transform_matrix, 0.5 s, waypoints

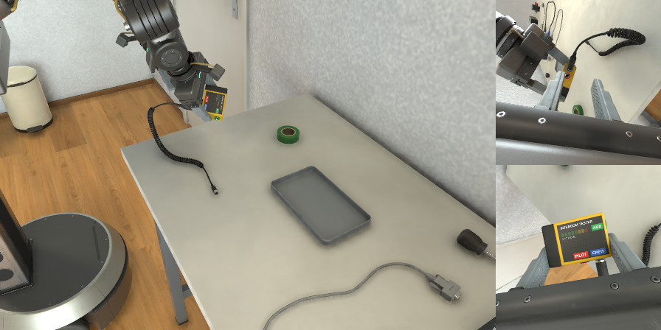R 578 -358 991, 46 26 -85, -46 -75 -48, 80. L 513 -265 1021, 9 -89 -45, -10 44 -89, 40. Camera 325 -1175 1481, 31 71 -63, 92 -40 0
right matrix: 0.760 -0.457 0.461 0.578 -0.608 -0.751 0.257 -0.358 0.229 -0.476 -0.849 0.991; gripper: 0.080
left matrix: -0.992 -0.097 0.085 0.513 -0.120 0.440 -0.890 -0.265 0.049 -0.893 -0.447 1.021; gripper: 0.040

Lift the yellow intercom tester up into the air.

right matrix: 0.775 -0.431 0.463 0.581 -0.598 -0.737 0.315 -0.331 0.206 -0.521 -0.828 0.996; gripper: 0.070
left matrix: -0.990 -0.099 0.096 0.517 -0.126 0.364 -0.923 -0.278 0.056 -0.926 -0.373 1.012
